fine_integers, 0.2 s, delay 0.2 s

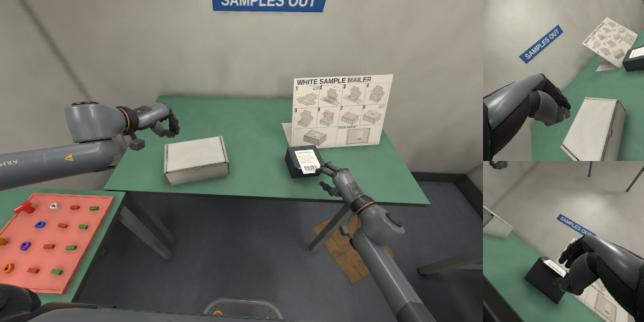R 531 -258 93, 69 32 -65, 59 27 76, 31, tips 17 23 124, 26 70 124, 6 71 125, -13 40 67. L 559 234 258, 31 -14 -94, -85 40 -35, 0, tips 17 -40 123, 24 -52 124, 6 -50 124, -13 -41 61. Base. Head 3 50. Camera 127 4 648, 64 3 -77, 5 -100 0
53101,-25751,9266,13512,21121,9723,3100,1668,2314,12358,2566,7041,12444,560,7085,12455,-1309,4016,6717,55928,23366,25814,-15663,24610,-4349,0,1661,-4027,12320,2390,-5178,12445,560,-4971,12402,-1332,-4144,6144,0,0,0,504,8716

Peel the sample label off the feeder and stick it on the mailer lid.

56645,-23848,7800,13346,20829,10109,3124,1673,2329,12358,2576,7045,12443,560,7089,12451,-1311,4015,6726,55960,23327,25769,-15665,24617,-4347,0,1684,-4338,12222,2387,-4946,12360,560,-4879,12301,-1334,-4142,6154,15,0,3,497,8716
